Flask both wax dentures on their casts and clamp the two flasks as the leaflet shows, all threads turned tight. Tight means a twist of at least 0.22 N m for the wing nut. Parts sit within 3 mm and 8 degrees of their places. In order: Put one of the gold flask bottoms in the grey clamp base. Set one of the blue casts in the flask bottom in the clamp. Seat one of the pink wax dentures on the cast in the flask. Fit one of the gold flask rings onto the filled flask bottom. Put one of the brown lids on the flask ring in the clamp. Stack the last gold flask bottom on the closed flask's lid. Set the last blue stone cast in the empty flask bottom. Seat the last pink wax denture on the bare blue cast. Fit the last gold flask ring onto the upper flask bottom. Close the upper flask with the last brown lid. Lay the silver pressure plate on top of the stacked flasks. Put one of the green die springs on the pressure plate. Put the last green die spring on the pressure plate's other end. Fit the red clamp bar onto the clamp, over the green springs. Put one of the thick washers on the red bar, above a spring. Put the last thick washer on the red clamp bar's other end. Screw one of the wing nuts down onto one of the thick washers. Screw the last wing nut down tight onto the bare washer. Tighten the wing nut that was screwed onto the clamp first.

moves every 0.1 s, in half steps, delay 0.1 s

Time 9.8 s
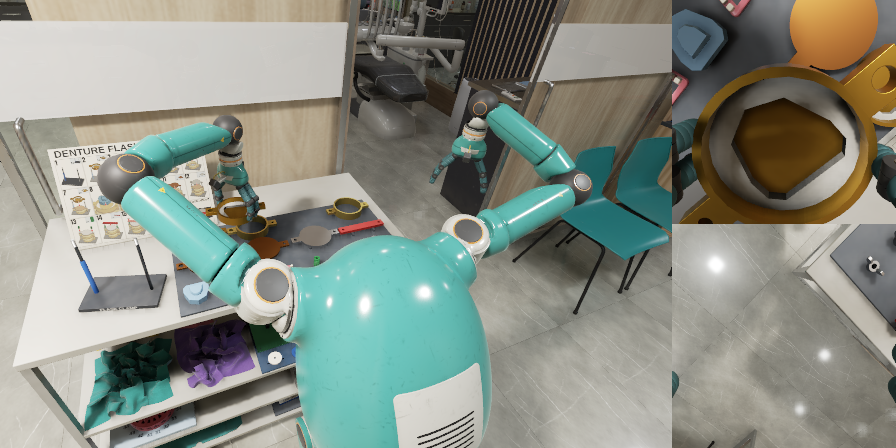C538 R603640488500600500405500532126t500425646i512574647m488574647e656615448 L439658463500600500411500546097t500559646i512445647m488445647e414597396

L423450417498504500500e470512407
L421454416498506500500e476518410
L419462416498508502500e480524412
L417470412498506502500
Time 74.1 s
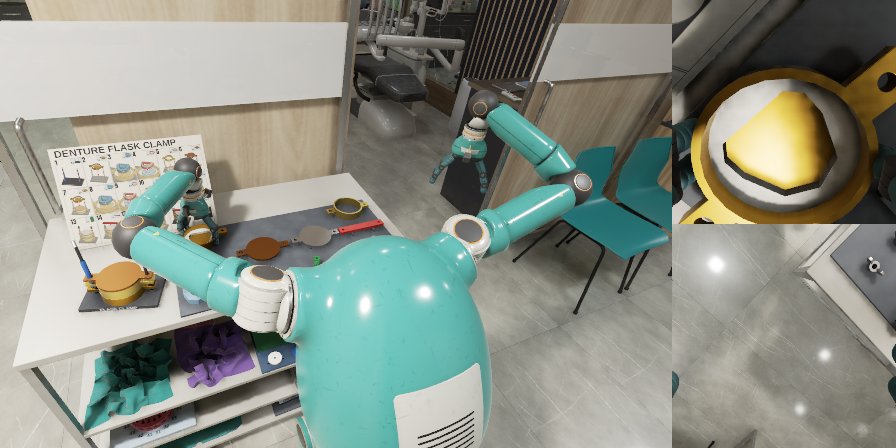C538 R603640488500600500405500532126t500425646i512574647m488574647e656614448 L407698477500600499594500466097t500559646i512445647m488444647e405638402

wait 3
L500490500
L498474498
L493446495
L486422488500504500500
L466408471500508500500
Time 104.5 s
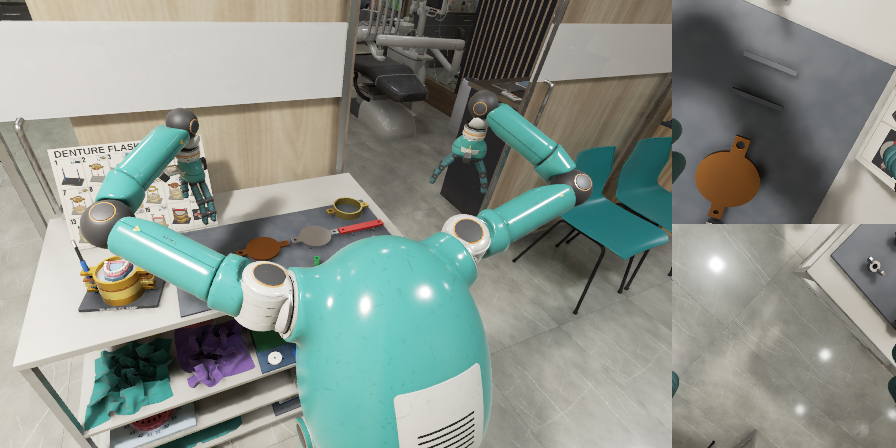C538 R603640488500600500405500532126t500425646i512574647m488574647e656614448 L418656461499600499427500568124t500571646i512430647m488430647e404619391

L573562571502436498500
L571560570500436500500
L571560568500436500500
L566554562502442500500
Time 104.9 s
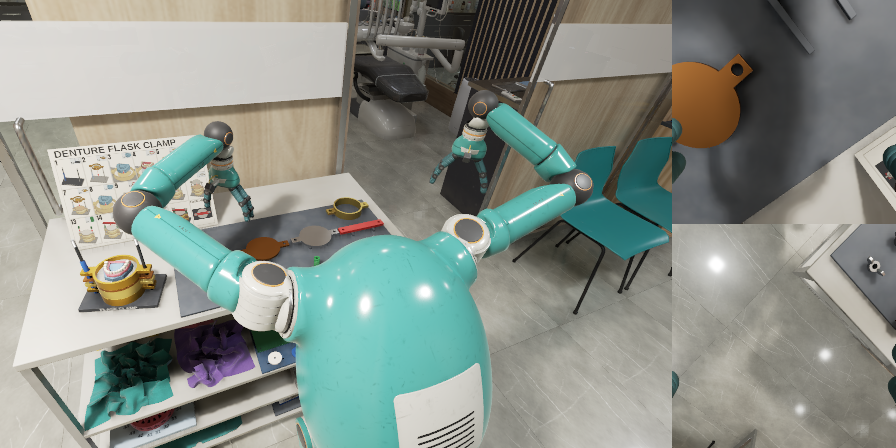C538 R603640488500600500405501532126t500425646i512574647m488574647e656614448 L434670477499600499403500525124t500571646i512430647m488430647e410624408

L553544552502452500500
L539534538502466498500
L525522524502478498500
L513512512500488500500
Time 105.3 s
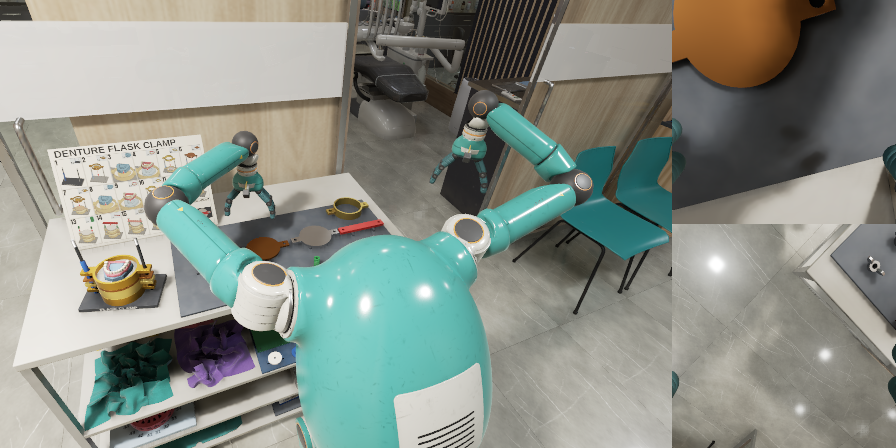C538 R603640488500600500405500532126t500425646i512574647m488574647e656614448 L447680488500600500401500489124t500571646i512430647m488430647e418629420

hold
hold
hold
hold
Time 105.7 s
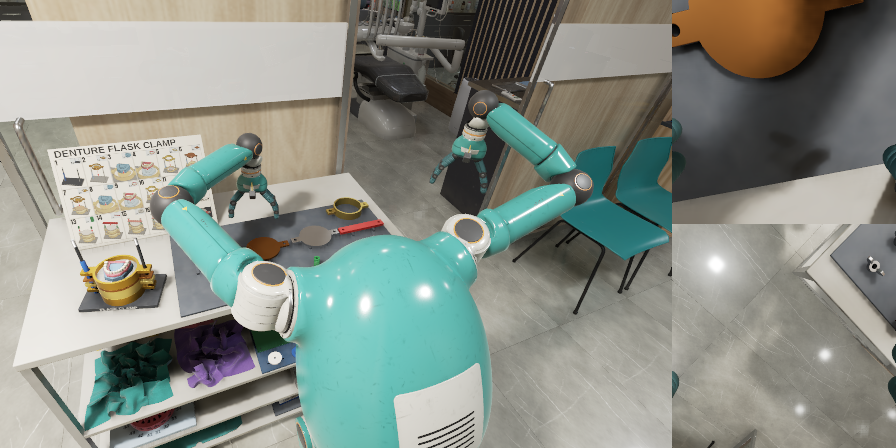C538 R603640488500600500405500532126t500425646i512574647m488574647e656614448 L448682490500600500401500483124t500571646i512430647m488430647e419629422

hold
B500500493
B500499479
B500498464
B500498452
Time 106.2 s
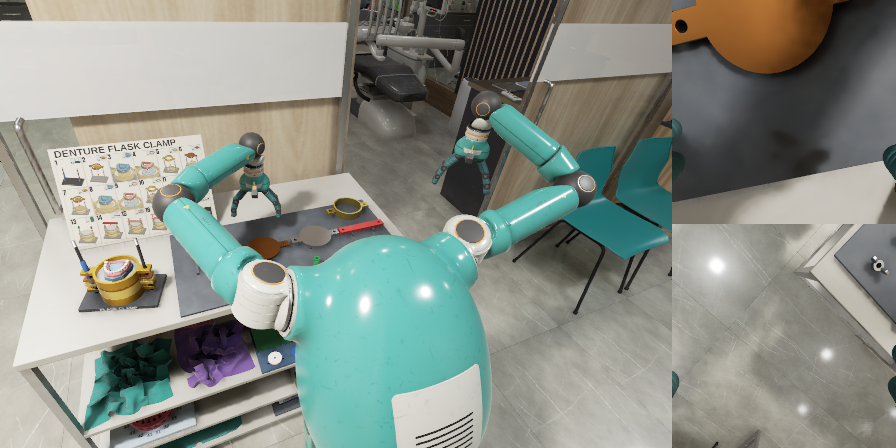C538 R606640486500600500406501534126t500425646i512574647m488574647e658614445 L451682492500600500401500486124t500571646i512430647m488430647e420629425

B501497442
L500500500 B501497435
B501497430
B500496429
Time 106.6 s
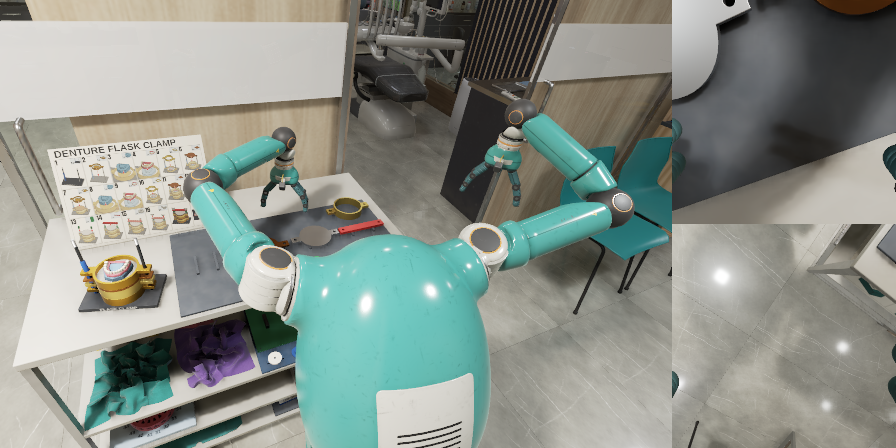C538 R626640474500600500413500550126t500425646i512574647m488574647e670614425 L474682507500600500400500503124t500571646i512430647m488430647e433630446

B500496431
B501497436
B501498444
B500498455
